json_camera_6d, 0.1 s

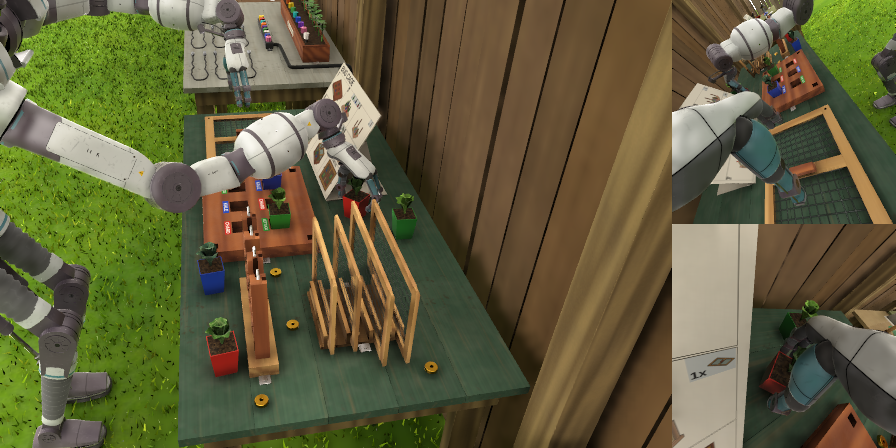R 59 -72 1625, -4 81 59, 81 37 -46, 79, tips 21 8 153, 34 108 155, 9 108 155. L -327 -431 1910, -3 82 58, -37 -55 75, 119, tips 22 14 152, 30 -130 154, 6 -130 154. Base. Camera 939, 3 -82 -58
{"right": {"position": [0.059, -0.072, 1.625], "rotation": [0.588, -0.453, 0.670, 0.807, 0.373, -0.457], "gripper": 0.079, "thumb": [0.021, 0.008, 0.153], "index": [0.034, 0.108, 0.155], "middle": [0.009, 0.108, 0.155]}, "left": {"position": [-0.327, -0.431, 1.910], "rotation": [-0.928, 0.190, -0.320, -0.371, -0.545, 0.752], "gripper": 0.119, "thumb": [0.022, 0.014, 0.152], "index": [0.030, -0.130, 0.154], "middle": [0.006, -0.130, 0.154]}, "base": [0.000, 0.000, 0.000]}

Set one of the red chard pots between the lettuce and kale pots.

{"right": {"position": [0.059, -0.072, 1.625], "rotation": [0.588, -0.453, 0.669, 0.807, 0.374, -0.457], "gripper": 0.071, "thumb": [0.021, 0.014, 0.153], "index": [0.034, 0.103, 0.155], "middle": [0.009, 0.103, 0.155]}, "left": {"position": [-0.327, -0.431, 1.910], "rotation": [-0.928, 0.190, -0.320, -0.371, -0.545, 0.752], "gripper": 0.119, "thumb": [0.022, 0.014, 0.152], "index": [0.030, -0.130, 0.154], "middle": [0.006, -0.130, 0.154]}, "base": [0.000, 0.000, 0.000]}
